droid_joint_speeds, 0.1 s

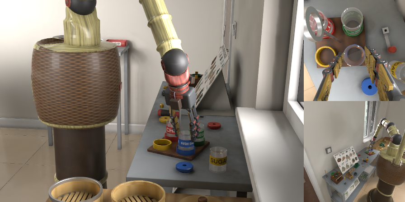R joints 53 59 8 76 24 49 44, 495 -476 87, 15 31 -94, 91 -43 1, 52. Torso joints 424. Camera 472 -1832 603, -7 96 -29, 100 7 1

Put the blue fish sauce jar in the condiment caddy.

[0.00, 0.01, 0.00, -0.01, 0.00, 0.01, 0.00, 0.50, 0.000]
